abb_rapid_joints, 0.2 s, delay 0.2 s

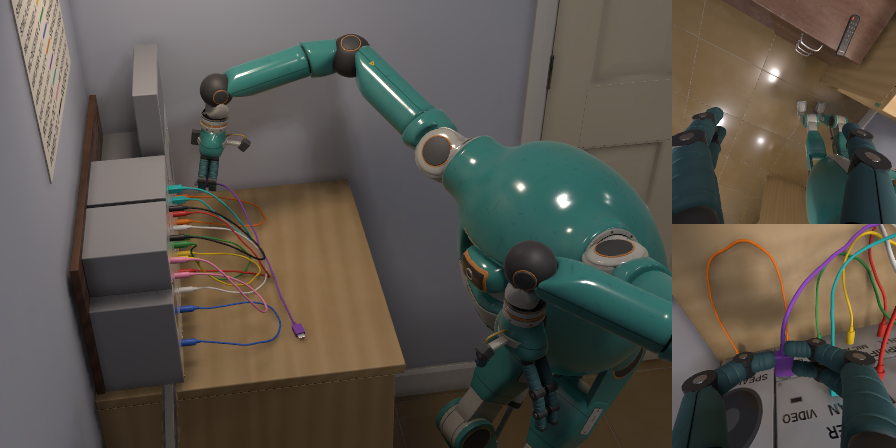R joints 67 115 -57 82 114 -70 -69, 434 -632 134, 17 -2 -99, 53 84 7, 10, tips 0 -16 130, 12 8 130, -12 15 130. L joints 111 101 -55 123 -60 105 -35, 366 311 262, 0 0 -100, 0 -100 0, 126, tips 0 75 145, 12 -74 147, -12 -74 147. Torso joints 402. Base. Camera 1128 1046 1305, -43 -69 -58, -85 53 -1
T_ROB_R: MoveAbsJ [66.6,115.4,-57.4,81.9,114.4,-70.3,-69.0], vmax, fine, tool0;
T_ROB_R: g_MoveTo 10.3;
T_ROB_R: Set_thumb [0.0,-16.2,129.6];
T_ROB_R: Set_index [11.5,7.7,129.8];
T_ROB_R: Set_middle [-11.5,14.7,130.3];
T_ROB_L: MoveAbsJ [111.2,100.8,-54.5,122.5,-60.4,105.1,-35.4], vmax, fine, tool0;
T_ROB_L: g_MoveTo 126.1;
T_ROB_L: Set_thumb [0.0,75.1,145.4];
T_ROB_L: Set_index [11.5,-74.0,146.6];
T_ROB_L: Set_middle [-11.5,-74.0,146.6];
Set_torso [401.7];
Set_base [0.0,0.0,0.0];

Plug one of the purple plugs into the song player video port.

T_ROB_R: MoveAbsJ [69.4,106.2,-53.9,69.5,110.2,-77.0,-83.6], vmax, fine, tool0;
T_ROB_R: g_MoveTo 0.0;
T_ROB_R: Set_thumb [0.0,2.7,117.1];
T_ROB_R: Set_index [11.5,-6.6,121.0];
T_ROB_R: Set_middle [-11.5,-1.3,121.8];
Set_base [0.1,0.0,0.0];
